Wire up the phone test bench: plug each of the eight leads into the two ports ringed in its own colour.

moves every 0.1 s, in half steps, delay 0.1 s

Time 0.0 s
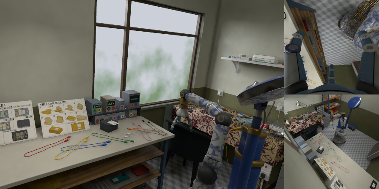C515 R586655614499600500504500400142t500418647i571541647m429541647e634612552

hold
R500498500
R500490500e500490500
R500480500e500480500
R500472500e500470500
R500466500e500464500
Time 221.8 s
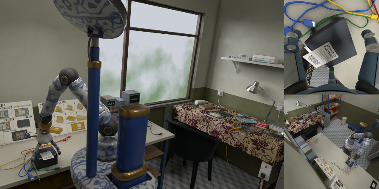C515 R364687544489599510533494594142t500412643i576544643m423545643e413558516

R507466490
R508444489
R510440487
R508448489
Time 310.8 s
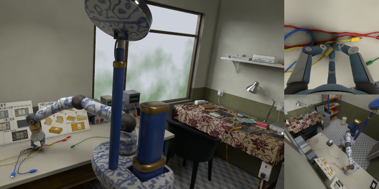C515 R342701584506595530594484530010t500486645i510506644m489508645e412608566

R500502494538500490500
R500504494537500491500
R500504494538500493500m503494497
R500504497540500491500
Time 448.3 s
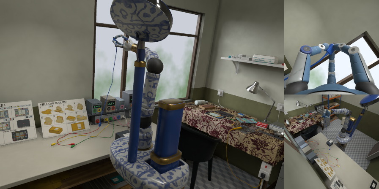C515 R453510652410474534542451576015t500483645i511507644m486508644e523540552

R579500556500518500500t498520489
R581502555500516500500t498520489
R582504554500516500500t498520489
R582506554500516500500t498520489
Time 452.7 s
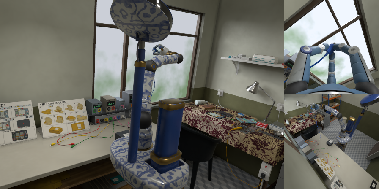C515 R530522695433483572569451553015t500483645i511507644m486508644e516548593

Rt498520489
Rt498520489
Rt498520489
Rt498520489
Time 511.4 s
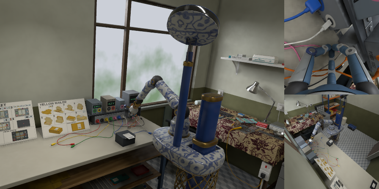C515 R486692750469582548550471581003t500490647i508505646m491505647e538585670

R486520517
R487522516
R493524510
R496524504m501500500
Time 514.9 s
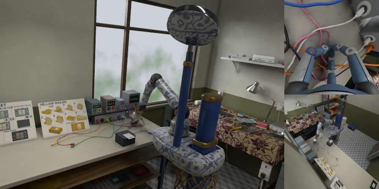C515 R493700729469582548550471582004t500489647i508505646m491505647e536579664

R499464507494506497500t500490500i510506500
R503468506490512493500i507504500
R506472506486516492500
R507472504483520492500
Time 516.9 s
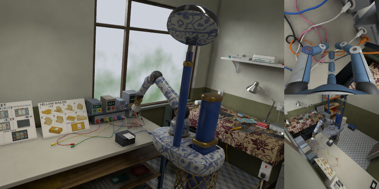C515 R496686731483593532555481582018t500484647i515509647m486508647e535573658

R499506501504464504500t500509496i489494495m512493494
R496504501503464506500t500501500i499499500m501500500
R497504503501466504500t500498501m497502501
R497506503501466504500
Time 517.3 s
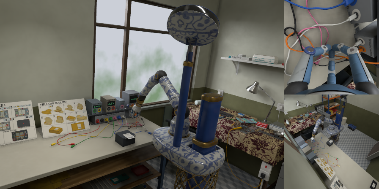C515 R495687731473592529532480593005t500489645i510505645m492505645e544573665

R497506500503464506500
R499504501503464506500
R497504503503464506500
R496506501500464506500
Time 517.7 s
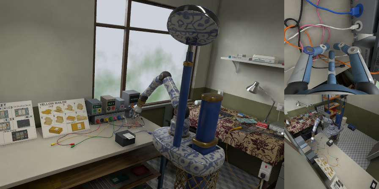C515 R495688732465590524510478597013t500486646i512507646m487507646e554575673

R497506503500466506500
R497506503501468507500
R497514503501474504500
R499524501500482503500
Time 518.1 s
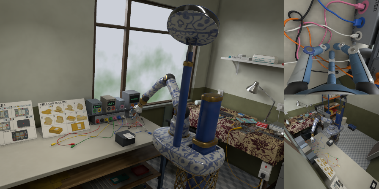C515 R494690732456589514484477596013t500486646i512507646m487508646e564580680

R500532500
R501536499
R500532500
R500526500
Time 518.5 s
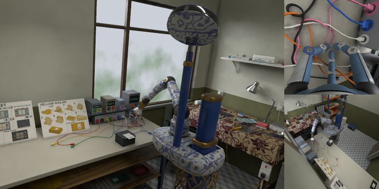C515 R494697732455588511479477595013t500486646i512507646m487508646e566586684

R501520499
R501516499m500499501
R500510500
hold
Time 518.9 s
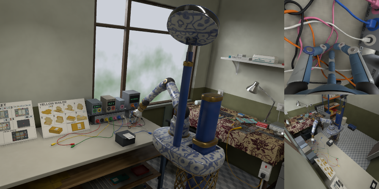C515 R494701732455588512479477595013t500486646i512507646m487508647e565589686

hold
hold
hold
hold
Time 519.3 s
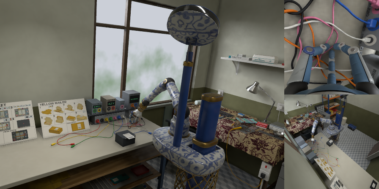C515 R494701732455588512479476595012t500486646i512507646m488507647e565590686

Rt500504500i496498500m504497500
R499504499
R499506499t500504500i496498500m505497499
R500504500t500504501i496498500m505497500
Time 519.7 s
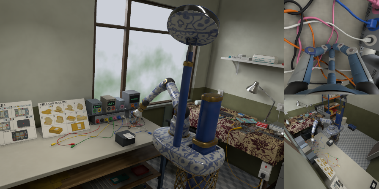C515 R494701732455588512479476595006t500489646i510506646m491505647e565590686

R500502500t500503501i496498500
Rt500504501i496498500m504497500
R497502503t500505500i495497499m506496499
R493504507500504503500t500506499i494497499
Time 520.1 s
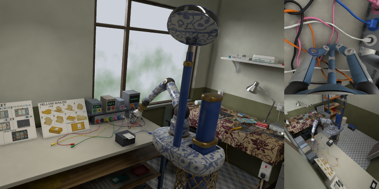C515 R494701732455588512479476595000t500493647i508504648m494504648e565590686

R487504513501508504500t500507499i493496499
R486504514501510504500t500504498i495497497
R484504516500512503500t500513493i483490489m517490489
R484504516501512501500t500523485i472483477m529482477
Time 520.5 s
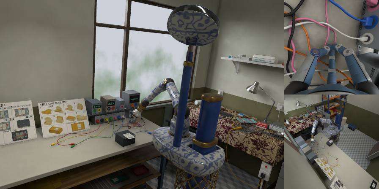C515 R491701734453587515485476596000t500494648i507504649m495504649e565591686

R484502516503510503500t500530479i464479467m536478466
R484502516501510504500
R484502518501512504500
R484502518503512503500i465480468
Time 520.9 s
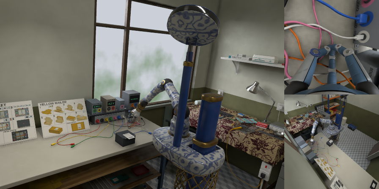C515 R488701738452586519493475596000t500495648i506503648m496504648e561592686

R486502517503512503500
R486502520501512504500
R486502523501514504500
R484502521503514503500
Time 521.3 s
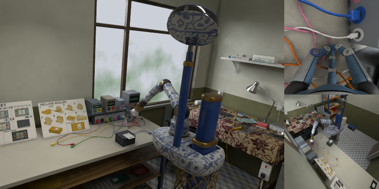C515 R485701742452584524502474596000t500495648i506503648m496504648e558593685

R486502523503514503500
R487502521503514503500
R487502521503512503500
R489502520503510503500
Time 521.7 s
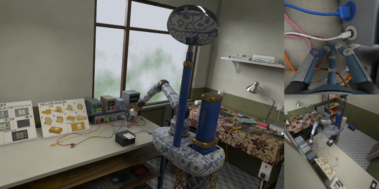C515 R483701746453583530512472595000t500495648i506503648m496504649e554594684

R490502516503508503500
hold
hold
hold
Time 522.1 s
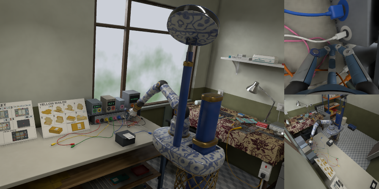C515 R481701749453582533517471594000t500495648i506503648m496504649e552596684

R500500500t500526482i468481471m533479470
Rt500514490i480489484m519487483
Rt500497497i498499495m500498495
Rt500491499i506504498m492503498
Rt500490500m491504499
Rt500494501m491504500
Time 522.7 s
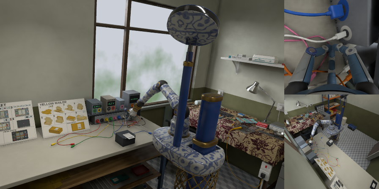C515 R481701749453582533517471594001t500491646i508504646m493504646e552596684

Rt500495501
Rm496502500
R501496499m497502501
R503488497t500501500i498498499m501500500
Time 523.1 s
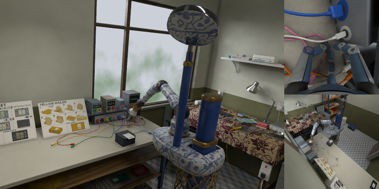C515 R481701749453582534517471594014t500486646i512507646m486508645e552596684

R507478493500502500500t500507498i492495496m508496497
R511470489499506499500t500512495i486492492m514492493
R514468483496512496500t500498501i503502501m499501501
R520464477494516492500i507504504m496502504
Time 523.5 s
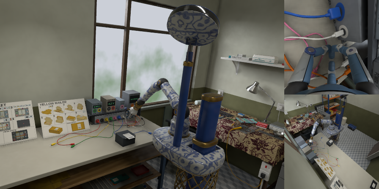C515 R483697747454582534519471594001t500491644i506503643m492505643e552591682

R524466476493522490500t500489502i511506503m491505503
R523472480490526487500t500491501i509505502m493504501
R518480487486528486500
R514484491484530484500
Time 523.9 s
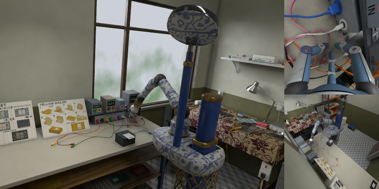C515 R487690742465587535531475592020t500482646i515509646m485509646e545581672

R514486494486530486500
R511488494486528489500
R510490496487524490500
R507494496490516493500
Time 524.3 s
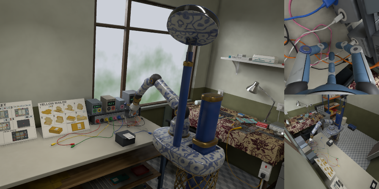C515 R491687740481593530550483585026t500479647i518510647m482510646e535581665

R506496497494508494500
R503498500497504497500
hold
hold
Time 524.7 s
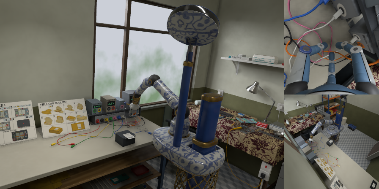C515 R492686740486595528555484582026t500479647i518511647m482510646e532582663

hold
R499502501501494501500t500505500i495497500m504498500
R494506506503488503500
R493508510506480503500t500501500i497499499m501499500
R490512513507472504500t500506498i492496496m507496497
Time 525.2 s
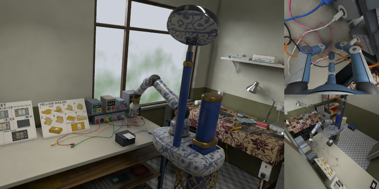C515 R491687740484595528551484584020t500483647i515509647m485509646e533582664

R487514516507466507500t500501500i499500500m501499500
R486514517506466508500i501500501
R487512516506468508500
R490514513506472506500
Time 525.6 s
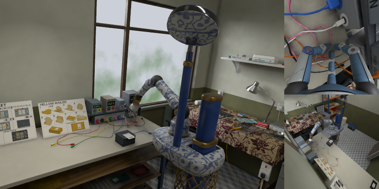C515 R489690744474592528531481593014t500485646i512507646m487507646e539584670

R493522510504482504500
R494530508501490504500
R496534507500494503500
R500534503
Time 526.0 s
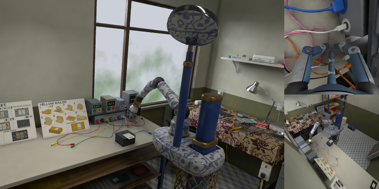C515 R486694746467591526518479596015t500484647i514508647m487508646e543589676

R510522499500494500500
R520512494500488500500
R525506494500486500500
R527502496500484500500m499501501
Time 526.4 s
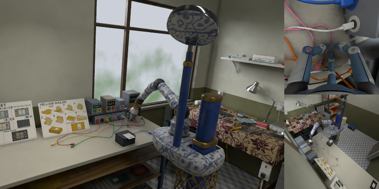C515 R488700746466591524513479597015t500484647i514508647m487508646e546592679

R525502494499484501500
R525500494499486501500
R523502494499488501500
R518502496501488501500
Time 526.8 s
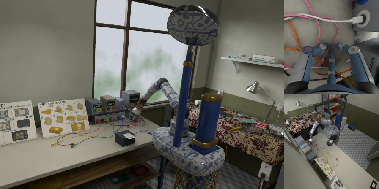C515 R494700745463591520502479598016t500484647i514508647m486508647e553591682

R518502496500490500500
R516500496500492500500m499499500
R510500499
R504500499499498501500
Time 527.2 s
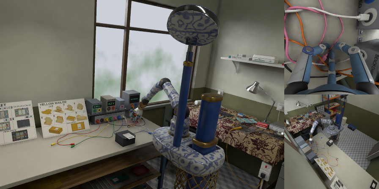C515 R497701744462591518494478597016t500484647i514508647m487509647e557590684

hold
R500500500m498499500
hold
hold
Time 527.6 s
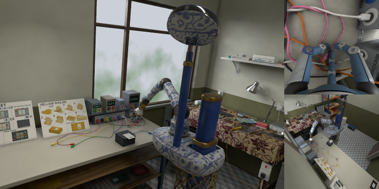C515 R498701744461591517493479598015t500484647i514508647m487508647e558590684

hold
hold
Rt500501500i499500500m499499500
R506502503t500505500i496498500m503497500
R511502506
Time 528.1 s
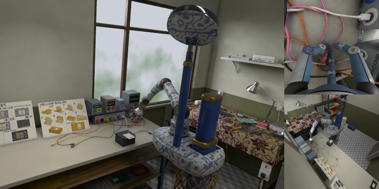C515 R498701744461591517494479598015t500484647i514508647m487508646e558590684

R511502506t500505500i496497500m503498500
Rt500505500i495497500m503498500
Rt500505500i495497500m503497501
Rt500505500i495497500
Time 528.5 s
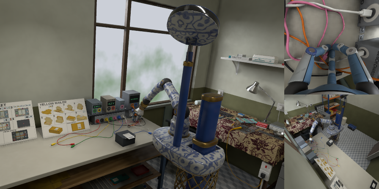C515 R500701745461591517493479598003t500491646i509505647m492506646e559591685

R494500500500502500500t500505500i494497499m503497500
R486500503501504501500t500506500i493496499m505496500
R480502503501504501500t500507499i493496498m506496499
R479502504503506503500t500505498i494496497
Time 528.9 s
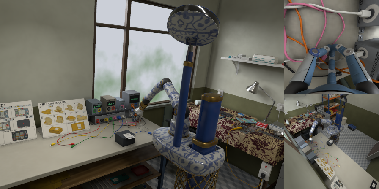C515 R499701745461590517494479598000t500494648i507504649m493505648e558591684

R476502504501506504500t500511494i485491491m512492492
R476502504500506503500t500517490i477486485m520487486
R476502504501506501500t500521487i473484480m524485481
R476500504503508503500
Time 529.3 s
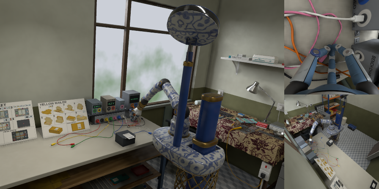C515 R494701746460589520499478598000t500495648i506504649m495504649e555592684

R476500504501510504500
R476500507501512504500t500520488i475485481m523485482
R476502507503514503500t500515492i481488487m517489488
R476502507503516503500t500512494i485491490m513491491
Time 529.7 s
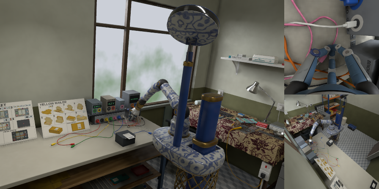C515 R489701747459588524507477597000t500495648i506504649m495504648e551593683

R477502506503514503500t500513493i483490489m514490490
R480502506503512503500t500515492i481488487m517489488
R487502504501508501500t500516491i479487486m519488487
Rt500518490i477486484m521486485
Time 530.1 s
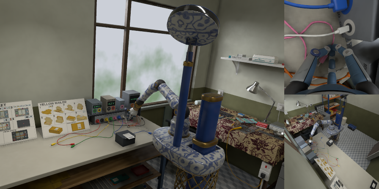C515 R484701748460587529516476596000t500495648i506505649m495505648e546594680

Rt500519489i475485482m522485483
Rt500520488i474484480m524484482
R500500500
R500498500t500515490i479487484m519487485
R500496500t500501495i493495492m505495493
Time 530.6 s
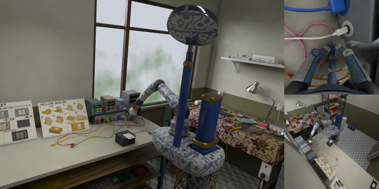C515 R483701749461587530519475595000t500496648i506504649m495505648e545594680

R500494500t500489499i507503497m492503498
R500494500t500486499i510506498m489506499
R500494500
Rm494503501
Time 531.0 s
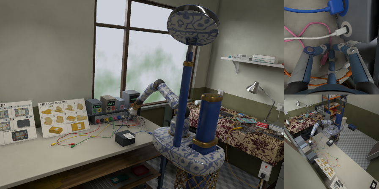C515 R483700749461587530519475595009t500487646i510506646m490506646e545594680

hold
hold
R503500500500498500500
R504500499500494500500
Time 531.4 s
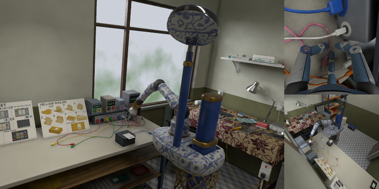C515 R483699749460587530519475595022t500481646i516510646m484509647e545593679

R507500499500488500500
R508500497501484501500
R510500496501482501500
R513500496500480500500
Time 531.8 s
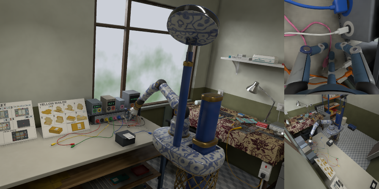C515 R485699748458586527510475596022t500481646i516510646m484509647e549594682

R511500497500484500500
R507500499500490500500
R501500499500494500500
hold
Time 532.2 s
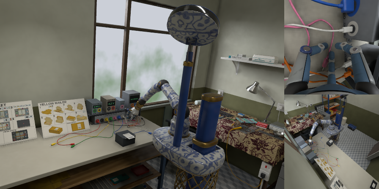C515 R486700747456587523500474597022t500481646i516510646m484509647e554594684

hold
R504500499499496499500t500503500i497498500m503498500
R508500497497490497500t500504500
R513500496497484494500t500502500i499499500m501500500
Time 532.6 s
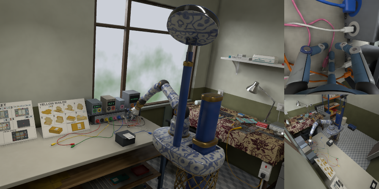C515 R487700747455587522498475597021t500481646i516510646m485509647e554595684

R514502494496482493500t500503499i495497498m506497498
R514502497494480492500t500501500i499499500m501499500
R514502500496480490500t500503499i495497498m505497498
R511502500497482492500t500508497i491494495m510494495
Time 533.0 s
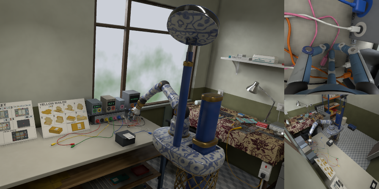C515 R490700746458590514484478596012t500485646i512507646m489507646e556596686

R510500499497482492500t500500501i501501501m498501501
R510500499497484494500
R507500499499488496500
R504500501m496502501
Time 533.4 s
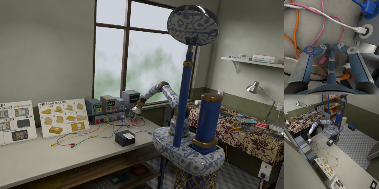C515 R492701746462592506469481593010t500486646i511507646m490506646e556599686

Rm496501501
Rm496502501
hold
Rm496502502
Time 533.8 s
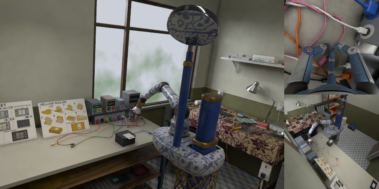C515 R493701746463593506468481593012t500486647i512508647m488507646e555599687

hold
R500498500t500498500i502501500m494503502
R500492500
R503484503
